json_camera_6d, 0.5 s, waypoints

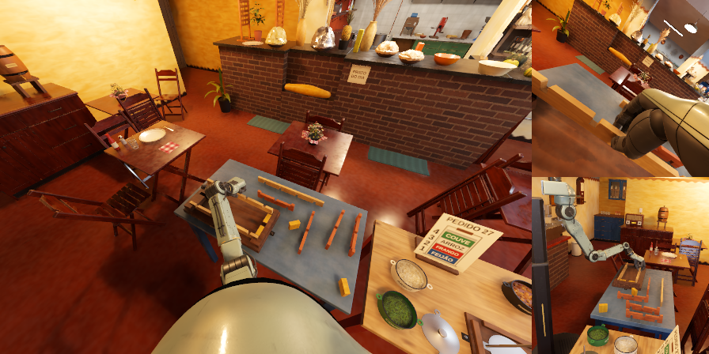R -161 93 1005, 5 58 82, 47 -73 49, 8, tips 19 42 149, 30 69 150, 8 70 149, -14 52 68. Base. Head -7 46. Camera 887, 0 -69 -72
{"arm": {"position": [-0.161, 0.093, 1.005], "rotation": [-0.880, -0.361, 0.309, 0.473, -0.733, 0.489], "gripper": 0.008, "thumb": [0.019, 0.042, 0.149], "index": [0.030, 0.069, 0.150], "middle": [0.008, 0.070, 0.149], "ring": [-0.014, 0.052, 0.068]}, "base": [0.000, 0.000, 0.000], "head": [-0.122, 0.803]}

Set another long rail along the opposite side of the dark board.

{"arm": {"position": [-0.159, 0.101, 1.012], "rotation": [-0.880, -0.359, 0.312, 0.473, -0.734, 0.488], "gripper": 0.000, "thumb": [0.022, 0.067, 0.139], "index": [0.028, 0.056, 0.145], "middle": [0.007, 0.059, 0.145], "ring": [-0.014, 0.051, 0.068]}, "base": [0.000, 0.000, 0.000], "head": [-0.121, 0.803]}
